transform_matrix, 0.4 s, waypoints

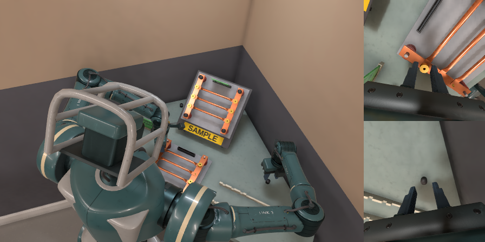R 488 -383 59, 1 0 -100, 59 -81 0, 36. L 396 90 67, 1 -1 -100, -92 -40 -1, 28. Base. Camera -228 -315 1178, 56 28 -78, 47 -88 2
right matrix: 0.810 0.586 0.012 0.488 0.586 -0.810 0.003 -0.383 0.011 0.004 -1.000 0.059; gripper: 0.036
left matrix: 0.399 -0.917 0.010 0.396 -0.917 -0.399 -0.008 0.090 0.012 -0.006 -1.000 0.067; gripper: 0.028
base: 0.000 0.000 0.000

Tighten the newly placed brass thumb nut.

right matrix: 0.810 0.586 0.012 0.488 0.586 -0.810 0.003 -0.383 0.012 0.005 -1.000 0.059
left matrix: 0.980 -0.198 0.008 0.396 -0.198 -0.980 -0.005 0.090 0.009 0.003 -1.000 0.066
